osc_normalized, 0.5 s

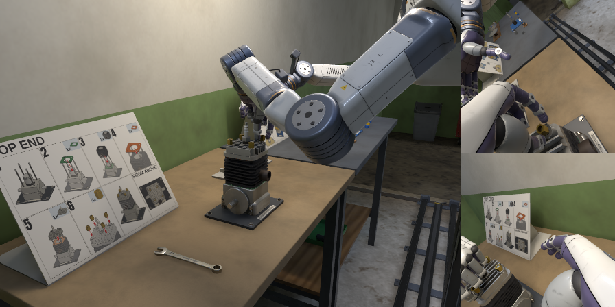R 490 -161 252, -7 82 -57, 100 9 0, 96, tips 15 -20 119, 21 114 120, 4 115 121, -13 115 118, -28 112 97. L 461 -5 215, 0 0 -100, 25 97 0, 3, tips 7 -34 124, 24 -59 124, 7 -45 69, -10 -41 62, -22 -41 56. Base. Camera 269 975 469, 26 -92 -29, -96 -28 0

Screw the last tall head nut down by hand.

[0.000, 0.000, 0.000, 0.000, 0.000, 0.000, -1.00, 0.000, 0.000, 0.000, 0.000, 0.000, 0.000, 0.000, 0.000, 0.000, 0.000, 0.000, 0.000, 0.000, 0.000, 0.000, 0.000, 0.000, 0.000, 0.000, 0.000, 0.000, 1.00, 0.036, -0.089, -0.017, -0.016, 0.087, -0.015, 0.000, 0.000, 0.000, 0.000, 0.000, 0.000, 0.000, 0.000, 0.000, 0.000, 0.000, 0.000]
